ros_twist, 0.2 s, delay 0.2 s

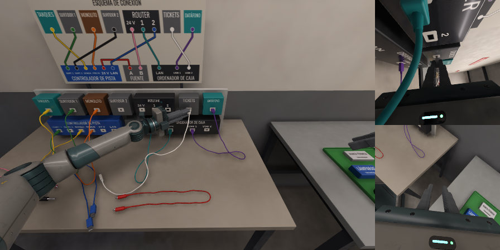R 513 -551 244, 47 33 -82, 58 -82 0, 30. L 791 2 190, 57 -82 0, 1 0 100, 9. Base. Head 0 36. Camera 140 -1 590, 81 0 -59, 0 -100 0

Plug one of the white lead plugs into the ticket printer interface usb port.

right_twist: {linear: {x: 0.000, y: 0.000, z: 0.000}, angular: {x: 0.00, y: 0.00, z: 0.00}}
right_gripper: {position: 0.030}
left_twist: {linear: {x: -0.008, y: -0.002, z: -0.001}, angular: {x: 0.00, y: 0.00, z: 0.00}}
left_gripper: {position: 0.000}
cmd_vel: {linear: {x: 0.000, y: 0.000}, angular: {z: 0.00}}
head: {pan: 0.00, tilt: 0.00}
